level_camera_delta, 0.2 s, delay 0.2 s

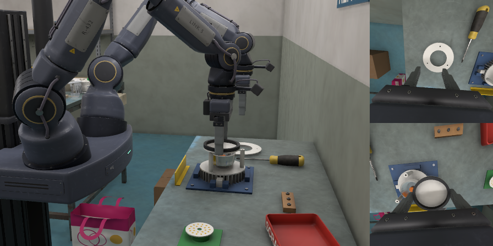R 92 296 969, 1 100 0, -19 0 -98, 92. L 194 281 1320, 1 100 0, -19 0 -98, 55. Base. Camera 415, 0 24 97, 100 0 0

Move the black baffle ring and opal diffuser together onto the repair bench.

R485512401500500500496 L471485410500500500527 B500500500
